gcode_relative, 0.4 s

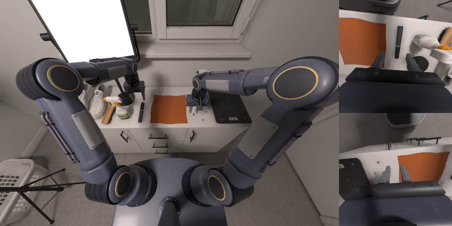R 436 -146 176, -1 0 -100, 0 100 0, 28. L 524 198 192, -1 1 -100, -2 100 1, 60. Base. Head 0 56. Camera 45 0 737, 56 0 -83, 0 -100 0

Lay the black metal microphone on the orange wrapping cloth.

T1 G91 G1 X8.8 Y-5.1 Z-6.6 A0.0 B-0.2 C0.1 S27.9
T2 G91 G1 X10.5 Y8.1 Z-27.1
